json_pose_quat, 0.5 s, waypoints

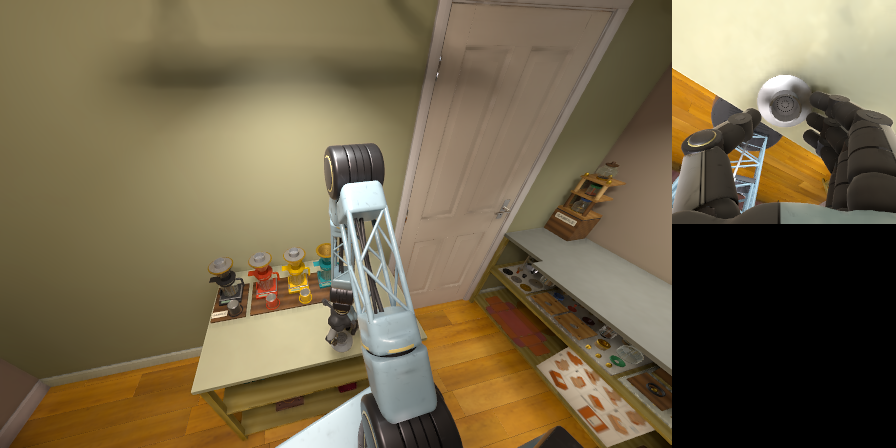R 459 -92 69, 0 0 -100, 33 -94 0, 62, tips 0 -44 176, 30 41 178, 0 42 178, -30 41 178. Base. Camera 17 163 999, 73 -38 -58, -46 -89 0
{"arm": {"position": [0.459, -0.092, 0.069], "rotation": [0.000, 0.985, 0.170, 0.002], "gripper": 0.062, "thumb": [0.000, -0.044, 0.176], "index": [0.030, 0.041, 0.178], "middle": [0.000, 0.042, 0.178], "ring": [-0.030, 0.041, 0.178]}, "base": [0.000, 0.000, 0.000]}

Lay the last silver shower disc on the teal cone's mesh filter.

{"arm": {"position": [0.460, -0.092, 0.037], "rotation": [0.000, 0.985, 0.170, 0.001], "thumb": [0.000, -0.043, 0.176]}}
